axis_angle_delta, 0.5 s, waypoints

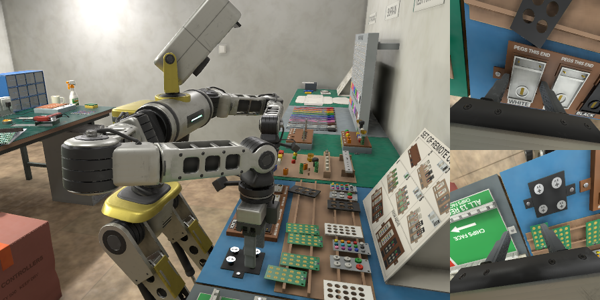R 369 -304 883, 0 0 -100, 1 100 0, 62. L 296 166 827, 1 0 -100, 7 -100 1, 63. Base. Camera 518 -908 1300, -32 90 -30, 94 33 -1

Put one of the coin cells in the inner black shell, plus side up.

right position: -0.2 0.5 -0.2; gripper: 3.0
left position: 0.1 0.0 0.5; rotation: 0.92 0.37 0.16 0.3
base: 0.0 0.0 0.0
